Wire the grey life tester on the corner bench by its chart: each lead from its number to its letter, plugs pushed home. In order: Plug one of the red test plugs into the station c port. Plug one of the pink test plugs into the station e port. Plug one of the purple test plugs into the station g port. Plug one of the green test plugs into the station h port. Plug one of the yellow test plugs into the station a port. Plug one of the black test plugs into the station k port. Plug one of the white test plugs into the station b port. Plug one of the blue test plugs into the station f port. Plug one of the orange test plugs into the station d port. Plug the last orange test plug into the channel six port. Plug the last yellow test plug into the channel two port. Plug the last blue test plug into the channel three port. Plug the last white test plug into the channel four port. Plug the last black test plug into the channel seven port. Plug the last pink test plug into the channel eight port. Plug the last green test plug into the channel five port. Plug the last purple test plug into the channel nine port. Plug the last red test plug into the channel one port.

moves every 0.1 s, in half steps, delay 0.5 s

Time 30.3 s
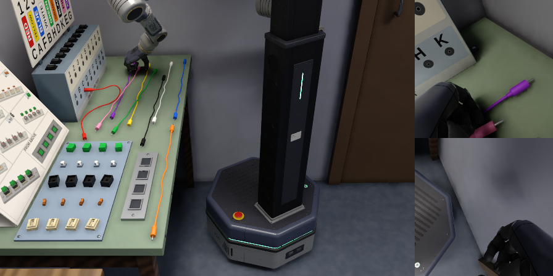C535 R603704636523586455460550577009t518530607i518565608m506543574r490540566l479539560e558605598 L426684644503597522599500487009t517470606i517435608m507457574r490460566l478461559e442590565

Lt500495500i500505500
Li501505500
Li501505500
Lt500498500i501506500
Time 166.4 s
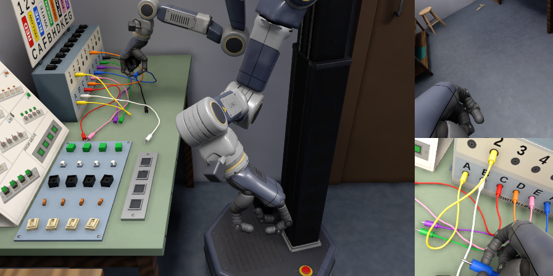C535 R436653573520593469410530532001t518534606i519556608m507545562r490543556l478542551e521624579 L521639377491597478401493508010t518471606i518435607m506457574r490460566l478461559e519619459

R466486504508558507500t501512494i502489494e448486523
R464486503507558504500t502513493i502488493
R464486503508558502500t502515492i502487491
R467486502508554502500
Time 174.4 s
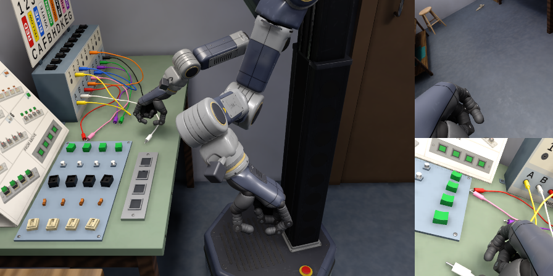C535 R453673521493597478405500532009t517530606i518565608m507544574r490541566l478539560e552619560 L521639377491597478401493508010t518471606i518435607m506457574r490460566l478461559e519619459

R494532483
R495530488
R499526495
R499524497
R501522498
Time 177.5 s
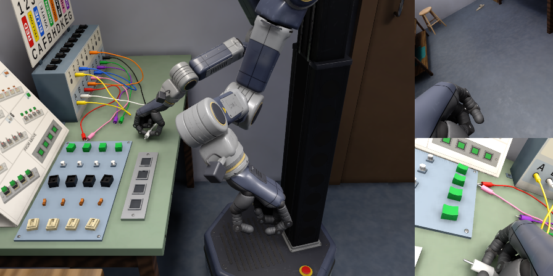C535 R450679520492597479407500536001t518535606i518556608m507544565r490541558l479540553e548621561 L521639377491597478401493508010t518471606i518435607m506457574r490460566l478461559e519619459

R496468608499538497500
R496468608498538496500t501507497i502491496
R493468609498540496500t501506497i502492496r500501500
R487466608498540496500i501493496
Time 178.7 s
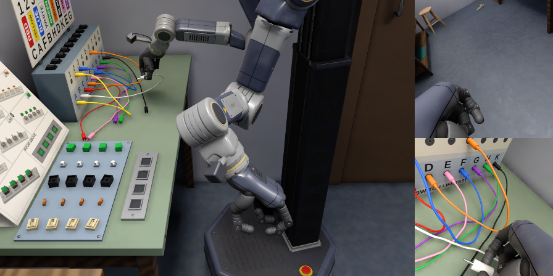C535 R442659579483597482461510591001t518535606i518557608m507545563r490543556l478542551e539623562 L521639377491597478401493508010t518471606i518435607m506457574r490460566l478461559e519619459

R439498507499516502500t502514493
R450508506499508502500
R461512503499504502500
R478508502t502513494i502487492
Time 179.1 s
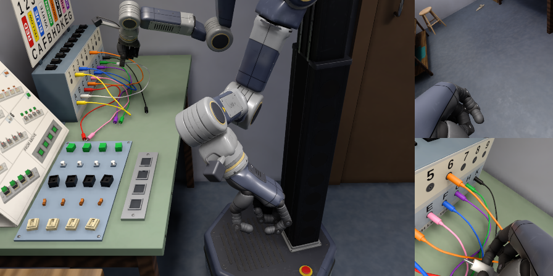C535 R419649587480597486493513599001t518535606i518556608m507545563r490543556l478542551e502620586 L521639377491597478401493508010t518471606i518435607m506457574r490460566l478461559e519619459

R495502501500500500500t501508497i501491495
Rt501505498i500494496
hold
Ri501493496
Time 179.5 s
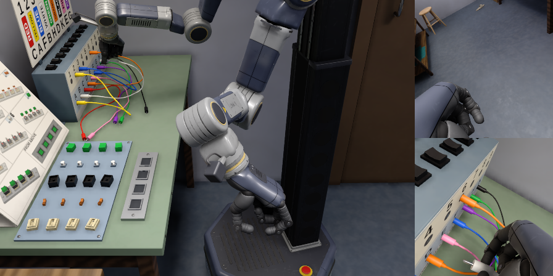C535 R406649589478597487504514599001t517535606i519556608m507545563r490543556l478542551e490615587 L521639377491597478401493508010t518471606i518435607m506457574r490460566l478461559e519619459

hold
R503500499
hold
hold
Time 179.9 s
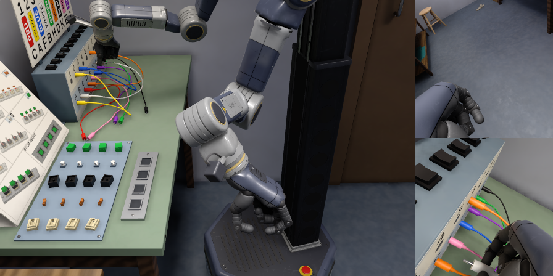C535 R405650589478597487504514599001t518534606i518557608m507545563r490543556l478542551e489614587 L521639377491597478401493508010t518471606i518435607m506457574r490460566l478461559e519619459

hold
R490498501499504502500
R480498503499506502500
R477498501
R478498502500502500500
R481498501
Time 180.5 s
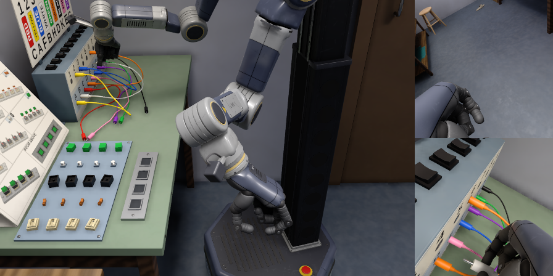C535 R405650589478597487504514599001t518534606i518557608m507545563r490543556l478542551e489615587 L521639377491597478401493508010t518471606i518435607m506457574r490460566l478461559e519619459

R483498502
R487498502500502500500
R487498502500504500500
R487498499500506500500
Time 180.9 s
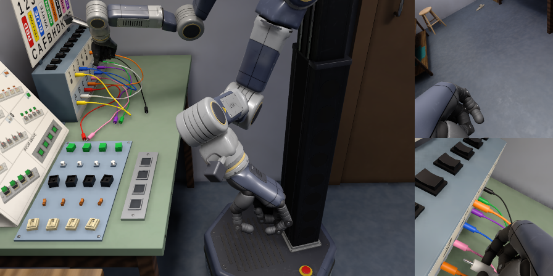C535 R400650589477597487507515599001t518534606i518557608m507545563r490543556l478542551e485612586 L521639377491597478401493508010t518471606i518435607m506457574r490460566l478461559e519619459

R487498499500506500500
R493498501500504500500
Rt502507497
Rt502508496i502491494
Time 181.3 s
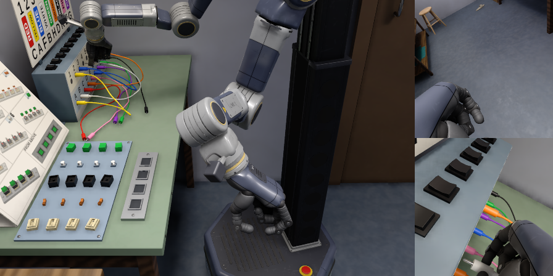C535 R396650589477597488508514599001t518534606i518557608m507545563r490543556l478542551e481610586 L521639377491597478401493508010t518471606i518435607m506457574r490460566l478461559e519619459

Rt502510496i502489494
Rt502513493i503486491
R495498501500502500500t504521488i505480486m500500501r500500501
R492498502500504500500t504524484i506477482
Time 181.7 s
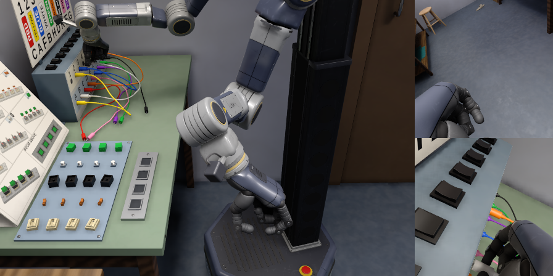C535 R394650589477597489512514598001t517534606i518557608m507545563r490543556l478542551e479608585 L521639377491597478401493508010t518471606i518435607m506457574r490460566l478461559e519619459

R493498501500506500500t504525484i506476482
R492498502500506500500m500500499r500500499
R490498501500506500500
R487498502500506500500i506476481
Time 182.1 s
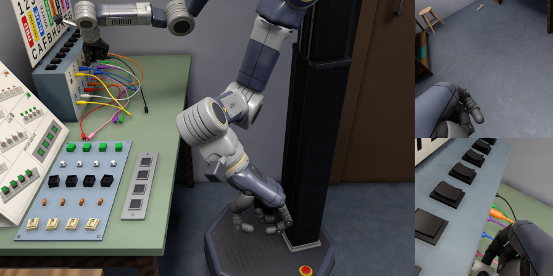C535 R394650589477597489512514598001t517535605i519556608m507545563r490543556l478542551e478608585 L521639377491597478401493508010t518471606i518435607m506457574r490460566l478461559e519619459

R485498503500508500500
R480498503501510498500
R480498503501510498500
R480496503500508500500
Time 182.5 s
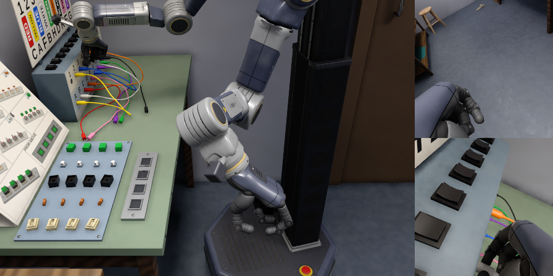C535 R393650589477597490516514598000t516535606i519556608m507545563r490543556l478541551e476606584 L521639377491597478401493508010t518471606i518435607m506457574r490460566l478461559e519619459

R481496501499506502500
hold
R483498502
hold
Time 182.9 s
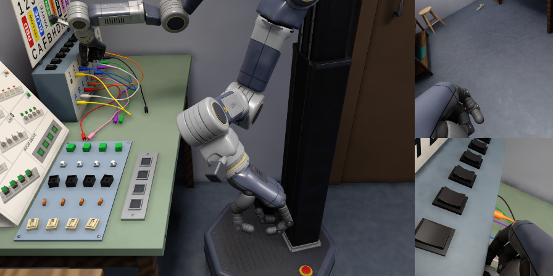C535 R392650589478597492523514596000t514536605i519556608m507545562r490543556l478541551e472603582 L521639377491597478401493508010t518471606i518435607m506457574r490460566l478461559e519619459

R486498501t506519489i504481487
R496498502500498500500t502507497i501492496
R506500501t500499500i500501500
R509500500t500498500i500502500
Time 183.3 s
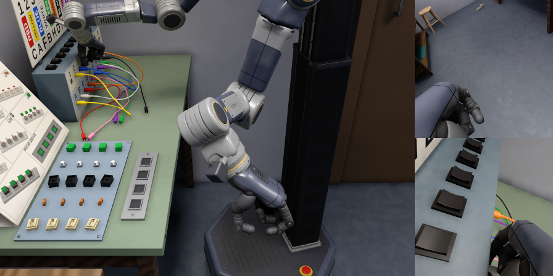C535 R391650589478597492528514595000t512536605i519556608m507545562r490543556l478541551e471602582 L521639377491597478401493508010t518471606i518435607m506457574r490460566l478461559e519619459

R511498501t500496500i500502500e504500509
R518488501t500495501i500503499
R522474501500496500500t502493502i499507499m500499505r500498504l500500503
R528468500500488500500t504497501m500499506r500499504l500499503
R535468499500480500500i499503500m500500507r500498507l501498506
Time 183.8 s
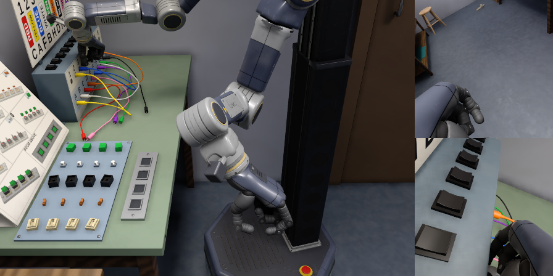C535 R391650589478597492527514595001t512535605i518558608m507545562r490543556l478541551e472603582 L521639377491597478401493508010t518471606i518435607m506457574r490460566l478461559e519619459

R543470501503468499500t503501499m500500506l500499503
R548476500504456500500t502501500m500500505r500500503l500500503
R551490492503450502500r500500502l500500502
R550506485503446502500m500500502r500500502
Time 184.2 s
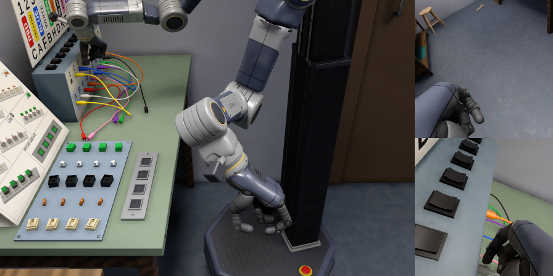C535 R394646589478597492524514596010t513529607i518563607m507544565r490542558l478541552e476605585 L521639377491597478401493508010t518471606i518435607m506457574r490460566l478461559e520619459

R546520480503444502500
R542528478503442502500r500500501l501500501e583534496
R542530478503442502500
R542530478502442504500
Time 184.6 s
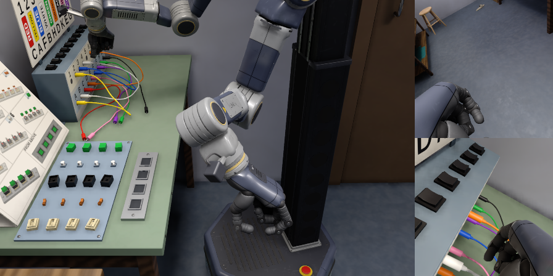C535 R404641589481597488498512599010t517529606i517565608m507544573r490541564l478540557e489613589 L521639377491597478401493508010t518471606i518435607m506457574r490460566l478461559e520619459

R542530478502442504500l500499501
R543530476502444504500
R542530475502444504500
R541530477501442505500
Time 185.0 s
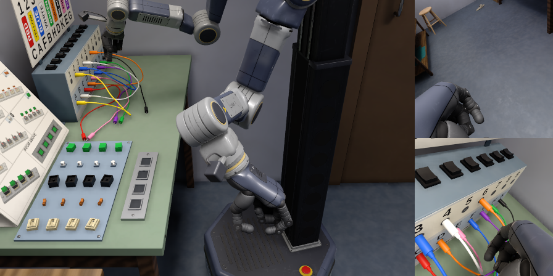C535 R413645585485598484462509592010t517529607i517565608m507544574r490541565l478540558e502619588 L521639377491597478401493508010t518471606i518435607m506457574r490460566l478461559e519619459

R542530478501442505500
R544532479502442504500
R546540476501442503500
R549548475500444504500
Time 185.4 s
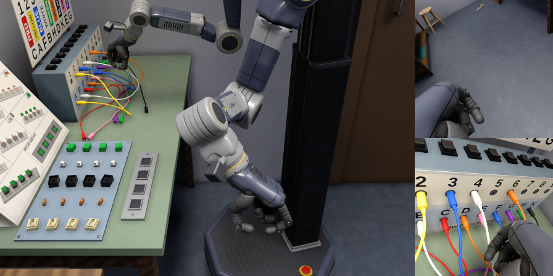C535 R423652579491598480423506564010t517530607i517565608m507544574r490541566l479539560e525625574 L521639377491597478401493508010t518471606i518435607m506457574r490460566l478461559e519619459

R547550474500450504500
R543548476500456504500
R533540482499466502500
R525528489500478500500
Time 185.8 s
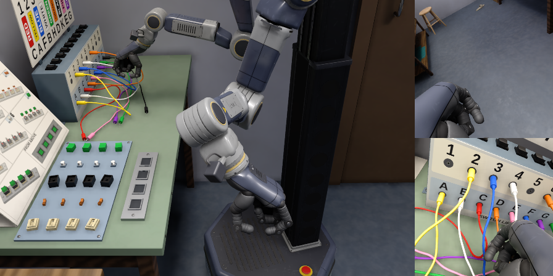C535 R431658574496598478405503531010t517530607i517565608m507544574r490541566l479539560e532624563 L521639377491597478401493508010t518471606i518435607m506457574r490460566l478461559e519619459

R514514496500488500500
hold
hold
hold
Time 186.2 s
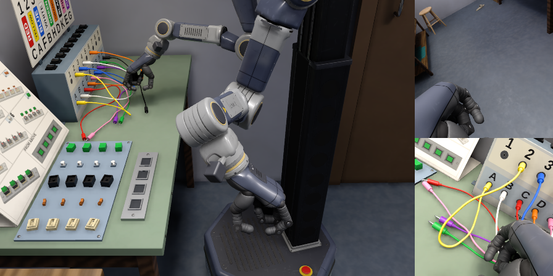C535 R441670568502597477400500491010t517530607i517565608m507544574r490541566l479539560e537622554 L521639377491597478401493508010t518471606i518435607m506457574r490460566l478461559e519619459

R502510492
R502520485
R503528479500498500500
R503532479e499498493
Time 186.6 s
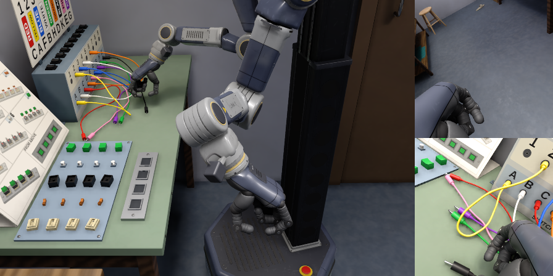C535 R444673567504597477401500483010t517530607i517565608m507544574r490541566l479539560e537622554 L521639377491597478401493508010t518471606i518435607m506457574r490460566l478461559e519619459

R502530485500498500500
R500526491
R500524496
R501522498
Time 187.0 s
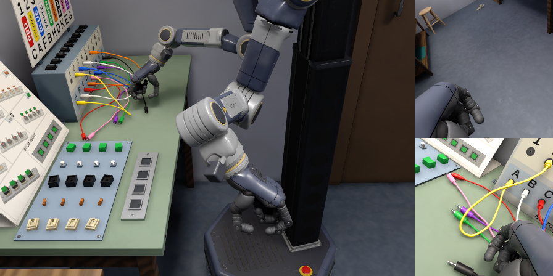C535 R444676564504597477401500483010t517530607i517565608m507544574r490541566l479539560e538622554 L521639377491597478401493508010t518471606i518435607m506457574r490460566l478461559e519619459

R502512501
hold
hold
Rt500504500i501496500
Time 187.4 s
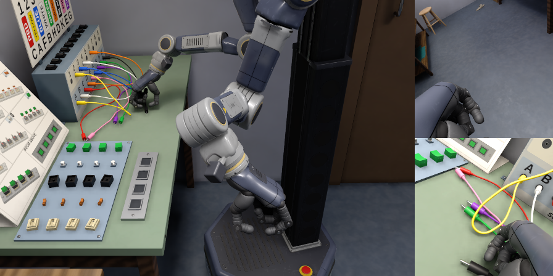C535 R444681561504597478402500482010t517530607i517565608m507544574r490541566l479539560e538622553 L521639377491597478401493508010t518471606i518435607m506457574r490460566l478461559e519619459

Ri501495500
hold
Ri500495500
Rt499503500i500495500
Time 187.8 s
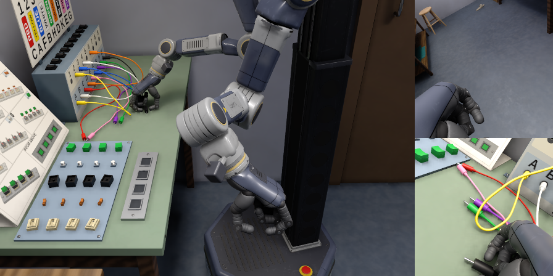C535 R444684561504597478402500482010t518530606i517565608m507544574r490541566l479539560e538622554 L521639377491597478401493508010t518471606i518435607m506457574r490460566l478461559e519619459

Ri500495500
Rt500501499i500498499
Rt501507496i502493495m500500498r500500498l500501498
Rt502512493i503488492m500500497r500500497l501500497
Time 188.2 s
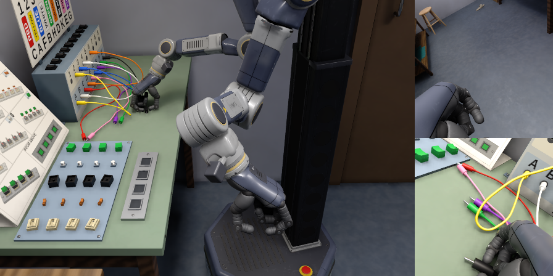C535 R444684561504597478402500482004t518532606i518560608m507544574r490541566l479539560e538622554 L521639377491597478401493508010t518471606i518435607m506457574r490460566l478461559e519619459

Rt502514493i503487492m500500497l501501497
Rt501510496i501490495m500500497r500500497l501501497
R502500501t500505498i500494498m500500497r500500497
R502498501t500505498m500500497l500500498
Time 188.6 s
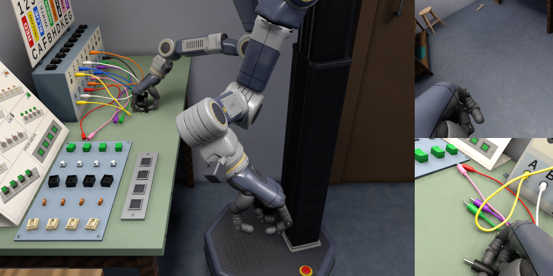C535 R444684561504597478402500482002t518534606i519557607m507544574r490541565l478539559e538622554 L521639377491597478401493508010t518471606i518435607m506457574r490460566l478461559e519619459

R502486501t501507497i501493497m500500497r500500497l500500498
R501474505t501506498m500500497l500500498
R502468517500508500500t501505498i501493497m500500497r500501497l500501498
R501470531500518500500m500500497l500501498
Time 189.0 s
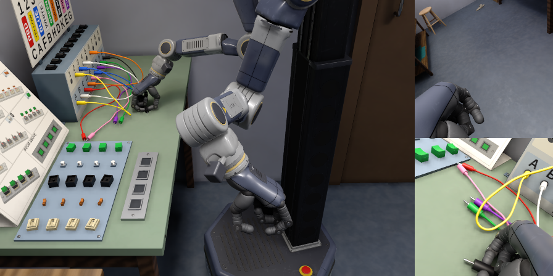C535 R444684561504597478402500482001t518535605i519557607m507544569r490541561l479540555e538622553 L521639377491597478401493508010t518471606i518435607m506457574r490460566l478461559e519619459

R503472552501528498500t501506497
R503472571500538496500i501494496m500501498r499501499l500501499
R502470586500550496500e490498485
R503468596500556496500e485500489
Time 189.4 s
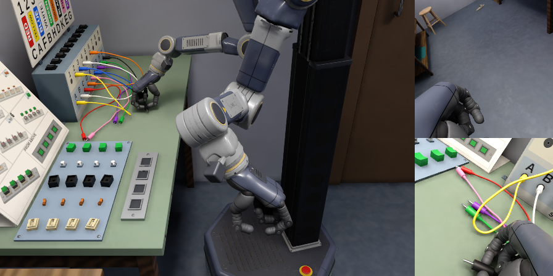C535 R444680562504597478401500484001t518534606i519557608m507544566r490541558l479540553e538622553 L521639377491597478401493508010t518471606i518435607m506457574r490460566l478461559e519619459

R503466600498558496500i502493496r500501499e483502502
R502464602498558496500t500507497e480506514
R503466603500558496500
R503466600500558496500
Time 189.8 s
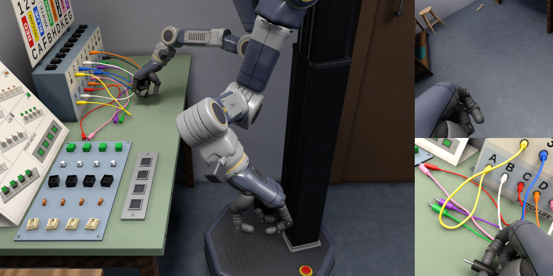C535 R444674576500597477401502513001t518534606i518557608m507545563r490542557l478542551e537621550 L521639377491597478401493508010t518471606i518435607m506457574r490460566l478461559e519619459

R496464599499562495500t501508496i500491495
R484462585497560498500t501510496i500490495
R459462564497560498500t501509496
R437460542495560497500t501506497i501493496
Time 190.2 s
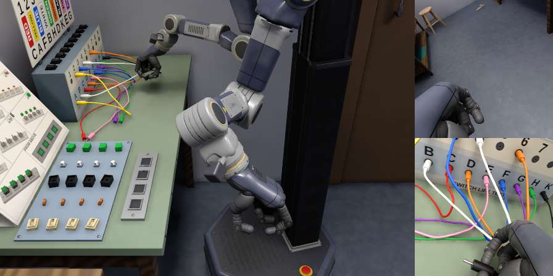C535 R443666597493597477415506552001t517535606i520557608m507545563r490543556l478542551e533622552 L521639377491597478401493508010t518471606i518435607m506457574r490460566l478461559e519619459

R421458529495558497500t502507497i502492496
R414458522497556498500t502509496i502491495
R421460517497552501500t502511495i502489494
R432468514497544501500t502512494i502488493
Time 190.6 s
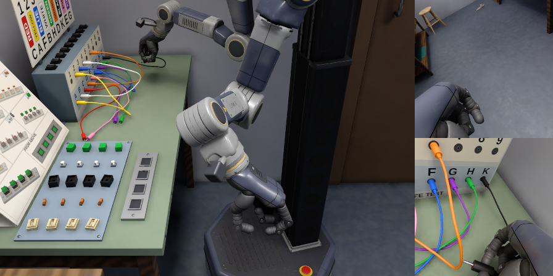C535 R439658616486597481447509584001t517535606i518556608m507545563r490543556l478542551e528625568 L521639377491597478401493508010t518471606i518435607m506457574r490460566l478461559e519619459

R439484507497532501500t502514493i502487492e423464542
R442500504497520501500t502515492i503486491e436468528
R452510503499512502500e450476515
R464512503499508502500
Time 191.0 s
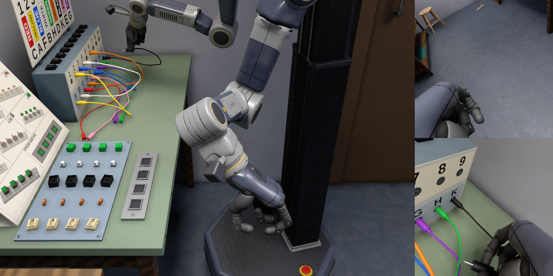C535 R421650622481597485485512598001t517535606i519556608m507545563r490543556l478542551e510620592 L521639377491597478401493508010t518471606i518435607m506457574r490460566l478461559e519619459

R483508502t502513493i503487492
Rt501508496i502491495r500501499l500500499
R503498499t501506497i501493496
hold
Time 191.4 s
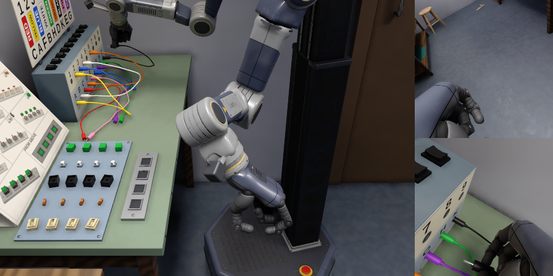C535 R409649623479597487503514599000t517535606i519556608m507545563r490543556l478542551e496613599 L521639377491597478401493508010t518471606i518435607m506457574r490460566l478461559e519619459

hold
hold
hold
hold
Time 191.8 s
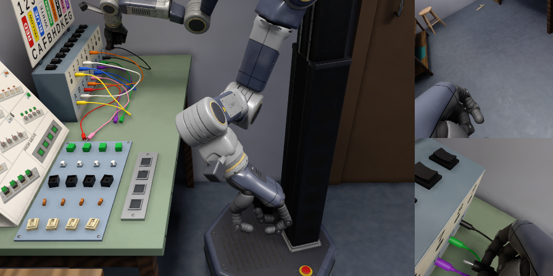C535 R406650623478597487504514599001t517535606i519556608m507545563r490543555l478542550e494612599 L521639377491597478401493508010t518471606i518435607m506457574r490460566l478461559e519619459

R490496501498506499500
R479496504499512497500
R476496502501510498500
R478498499
R481498501
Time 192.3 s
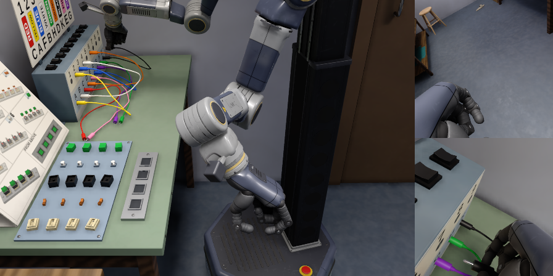C535 R406650623478597487504514599001t517535606i518557608m507545563r490543555l478542550e494612599 L521639377491597478401493508010t518471606i518435607m506457574r490460566l478461559e519619459

R486498501
R486498501
R487498499500502500500
R487498499500506500500
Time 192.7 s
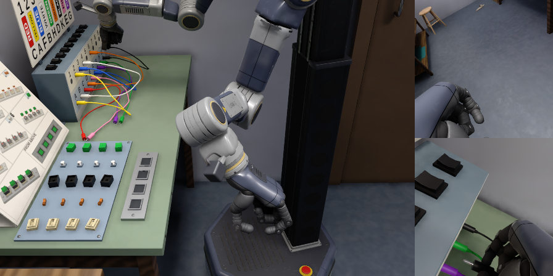C535 R401650624478597489510514598001t517535606i518557608m507545563r490543555l478542550e488609599 L521639377491597478401493508010t518471606i518435607m506457574r490460566l478461559e519619459

R488498500500508500500
R493498501
R496496500500502500500t501508496i502491495r500500501l501500501
Rt501510495i502490494
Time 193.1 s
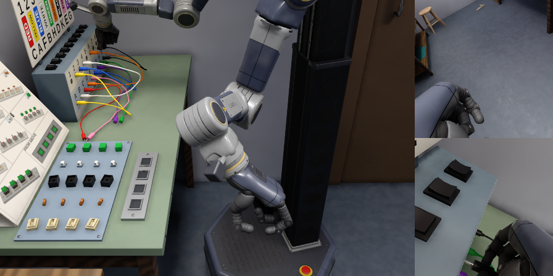C535 R397650624478597489511514598001t517535606i518557608m507545563r490543555l478542550e484606599 L521639377491597478401493508010t518471606i518435607m506457574r490460566l478461559e519619459

Rt502511494i503488493
Rt503513494i503487493
Rt503517491i504484489
R497498501500502500500t504524484i505478482
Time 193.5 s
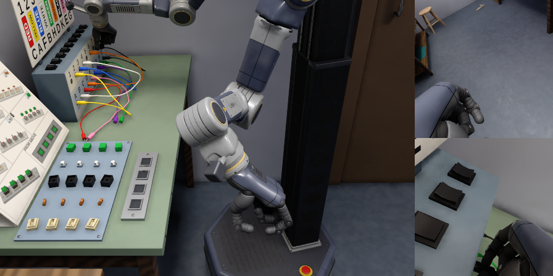C535 R395650624478597489515514598001t517535606i518557608m507545563r490543555l478542550e481604599 L521639377491597478401493508010t518471606i518435607m506457574r490460566l478461559e519619459

R495498501500504500500t505525483i506477482
R493498501500504500500t505525483i506476482
R493498501500506500500
R490496501500506500500i506476481
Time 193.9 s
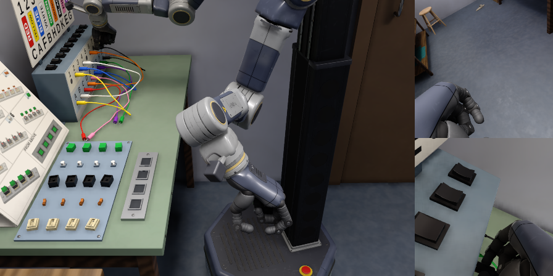C535 R395650624478597489515514598000t516535606i519556608m507545563r490543556l478542551e481604599 L521639377491597478401493508010t518471606i518435607m506457574r490460566l478461559e519619459

R487496502500506500500
R483496502501508498500
R479496500501510498500
R478496502500510500500
